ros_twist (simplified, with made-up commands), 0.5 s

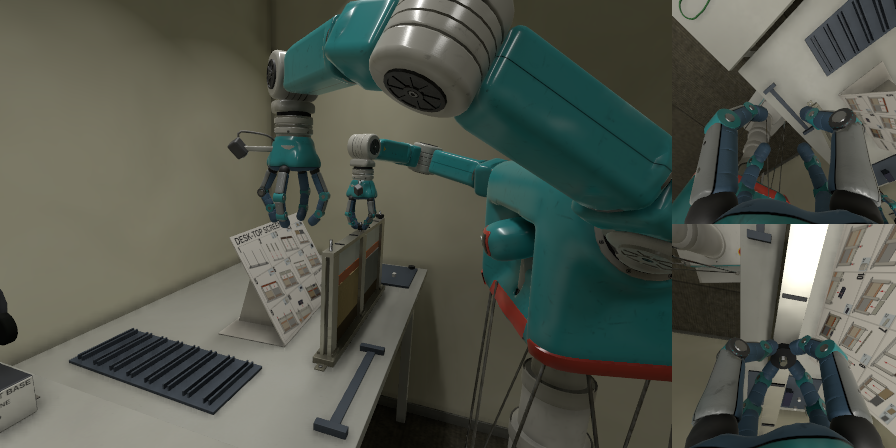R 432 -280 281, 0 0 -100, 70 -71 0, 20, tips 0 -18 122, 17 0 121, 0 15 121, -17 0 122. L 499 152 373, 0 0 -100, 99 -11 0, 50, tips 0 32 123, 32 0 123, 0 -32 123, -32 0 123. Base. Camera 335 708 477, 16 -97 -19, -98 -17 3

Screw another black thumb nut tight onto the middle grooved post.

right_twist: {linear: {x: 0.000, y: 0.000, z: -0.002}, angular: {x: 0.01, y: 0.00, z: -1.75}}
right_gripper: {position: 0.005}
right_thumb: {thumb_x: 0.000, thumb_y: 0.000, thumb_z: 0.000}
right_index: {index_x: 0.000, index_y: 0.000, index_z: 0.000}
right_middle: {middle_x: 0.000, middle_y: 0.000, middle_z: 0.000}
right_ring: {ring_x: 0.000, ring_y: 0.000, ring_z: 0.000}
left_twist: {linear: {x: 0.000, y: 0.000, z: 0.000}, angular: {x: 0.00, y: 0.00, z: 0.00}}
left_gripper: {position: 0.050}
left_thumb: {thumb_x: 0.000, thumb_y: 0.000, thumb_z: 0.000}
left_index: {index_x: 0.000, index_y: 0.000, index_z: 0.000}
left_middle: {middle_x: 0.000, middle_y: 0.000, middle_z: 0.000}
left_ring: {ring_x: 0.000, ring_y: 0.000, ring_z: 0.000}
cmd_vel: {linear: {x: 0.000, y: 0.000}, angular: {z: 0.000}}
